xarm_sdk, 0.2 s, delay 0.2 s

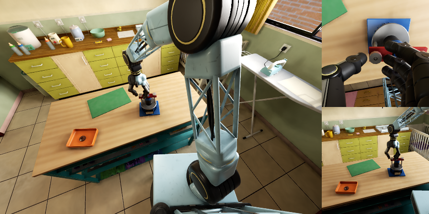R 594 327 194, 0 0 -100, 3 -100 0, 33, tips 0 -30 176, 30 27 178, 0 27 178, -30 27 178. Camera 15 201 784, 61 -2 -79, -4 -100 0
arm.set_servo_cartesian([594.1, 326.6, 194.4, -179.9, -0.2, 1.6])
arm.set_gripper_position(186)
arm.move_thumb(0.0, -29.6, 176.3)
arm.move_index(30.3, 26.7, 177.9)
arm.move_middle(0.0, 27.1, 178.4)
arm.move_ring(-30.3, 26.5, 178.2)

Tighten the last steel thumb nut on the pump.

arm.set_servo_cartesian([593.6, 325.6, 194.4, -180.0, -0.3, 45.2])
arm.set_gripper_position(184)
arm.move_thumb(0.0, -29.2, 176.2)
arm.move_index(30.3, 26.9, 177.9)
arm.move_middle(0.0, 26.9, 178.4)
arm.move_ring(-30.3, 26.2, 178.1)
